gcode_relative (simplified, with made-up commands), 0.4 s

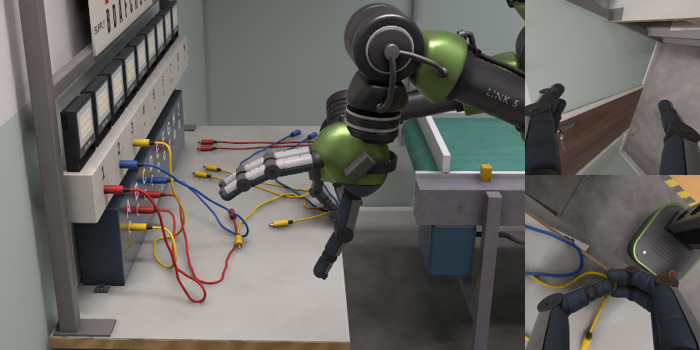R 293 -326 9, -16 -10 -98, -66 75 4, 0, tips 0 -6 127, 12 2 129, -12 2 130. L 389 252 261, 71 7 -70, -70 -7 -71, 126, tips 0 75 145, 12 -74 147, -12 -74 147. Base. Camera 367 1064 645, 5 -93 -37, -100 -4 -2

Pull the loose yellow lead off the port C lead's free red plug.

T1 G91 G1 X-33.0 Y-5.0 Z-2.1 A-1.9 B2.4 C-1.2 S0.0
